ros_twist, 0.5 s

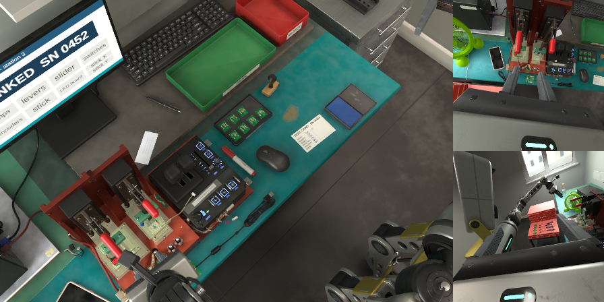R 308 -107 1373, -23 97 -10, 97 22 -14, 110. L 429 546 1174, 58 -4 -81, -9 -100 -2, 37. Camera 222 544 1997, 31 -29 -91, -69 -72 0

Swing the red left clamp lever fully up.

right_twist: {linear: {x: 0.000, y: 0.000, z: 0.000}, angular: {x: 0.00, y: 0.00, z: 0.00}}
right_gripper: {position: 0.110}
left_twist: {linear: {x: 0.100, y: 0.050, z: -0.088}, angular: {x: -0.02, y: 0.10, z: 0.13}}
left_gripper: {position: 0.037}
